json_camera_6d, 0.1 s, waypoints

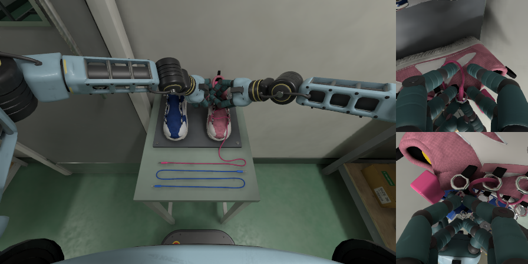R 63 -126 574, -71 -7 70, -3 100 7, 0, tips 18 -7 132, 19 8 132, -19 7 131, -19 -6 131. L 31 -130 609, 46 3 89, 4 -100 1, 12, tips 19 14 131, 19 -14 131, -19 -15 131, -19 15 131. Base. Head 0 55. Camera 1370, 0 -56 -83
{"right": {"position": [0.063, -0.126, 0.574], "rotation": [0.704, -0.026, 0.710, -0.031, 0.997, 0.067], "gripper": 0.000, "thumb": [0.018, -0.007, 0.132], "index": [0.019, 0.008, 0.132], "middle": [-0.019, 0.007, 0.131], "ring": [-0.019, -0.006, 0.131]}, "left": {"position": [0.031, -0.130, 0.609], "rotation": [-0.888, -0.026, 0.459, 0.036, -0.999, 0.013], "gripper": 0.012, "thumb": [0.019, 0.014, 0.131], "index": [0.019, -0.014, 0.131], "middle": [-0.019, -0.015, 0.131], "ring": [-0.019, 0.015, 0.131]}, "base": [0.000, 0.000, 0.000], "head": [0.001, 0.959]}

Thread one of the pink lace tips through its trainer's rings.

{"right": {"position": [0.062, -0.126, 0.573], "rotation": [0.705, -0.030, 0.708, -0.018, 0.998, 0.061], "gripper": 0.000, "thumb": [0.019, -0.002, 0.130], "index": [0.019, 0.001, 0.129], "middle": [-0.019, 0.004, 0.129], "ring": [-0.019, -0.002, 0.129]}, "left": {"position": [0.030, -0.130, 0.610], "rotation": [-0.888, -0.026, 0.459, 0.036, -0.999, 0.014], "gripper": 0.014, "thumb": [0.019, 0.015, 0.131], "index": [0.019, -0.015, 0.131], "middle": [-0.019, -0.016, 0.131], "ring": [-0.019, 0.015, 0.131]}, "base": [0.000, 0.000, 0.000], "head": [0.000, 0.955]}
